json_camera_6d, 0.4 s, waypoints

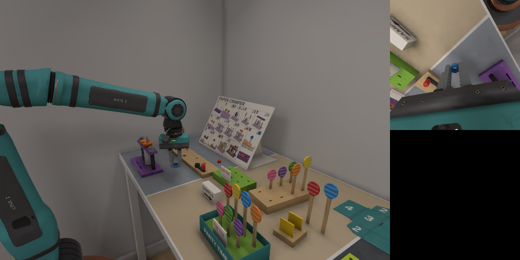R -75 133 877, 4 95 31, -100 3 2, 18. Base. Camera 1281, -4 -95 -31
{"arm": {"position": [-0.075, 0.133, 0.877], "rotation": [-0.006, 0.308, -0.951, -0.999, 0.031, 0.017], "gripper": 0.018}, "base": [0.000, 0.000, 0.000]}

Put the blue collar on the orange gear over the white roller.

{"arm": {"position": [-0.111, 0.027, 0.877], "rotation": [0.162, 0.297, -0.941, -0.986, 0.081, -0.144], "gripper": 0.012}, "base": [0.000, 0.000, 0.000]}
